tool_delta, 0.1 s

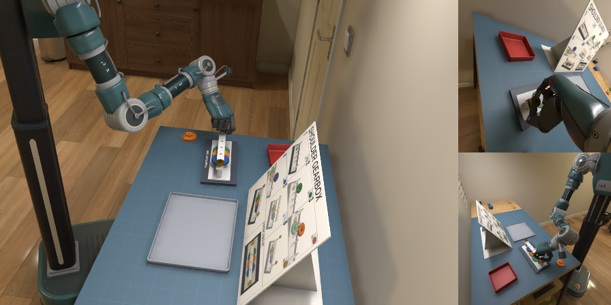R 26 739 1197, 0 100 0, 65 0 -76, 10, tips 16 30 107, 18 64 108, 7 45 62, -10 43 56, -22 41 51. Base. Camera 801, 4 57 82, 100 -7 0

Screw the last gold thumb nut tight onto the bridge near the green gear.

R500500501500500488502t500498500i500501500m500500500r500499500l501500500 B500500500
